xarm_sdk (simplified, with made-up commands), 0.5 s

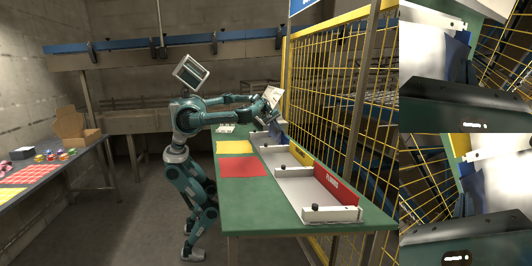R 625 -54 144, 57 0 -82, -82 1 -57, 2. L 628 118 145, 57 1 -82, 82 -1 57, 2. Base. Camera 155 -1367 559, -4 95 -30, 100 2 -7
right.set_servo_cartesian([625.4, -53.9, 144.0, -145.5, 0.0, -90.4])
right.set_gripper_position(17)
left.set_servo_cartesian([627.9, 117.8, 144.7, 145.4, -0.8, 89.8])
left.set_gripper_position(17)
base.move(0.0, 0.0, 0.0)

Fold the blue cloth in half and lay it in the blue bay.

right.set_servo_cartesian([624.0, -59.2, 129.5, -144.6, 0.0, -90.2])
right.set_gripper_position(0)
left.set_servo_cartesian([625.2, 113.8, 130.2, 144.2, -0.6, 90.0])
left.set_gripper_position(0)
base.move(0.0, -0.1, 0.0)
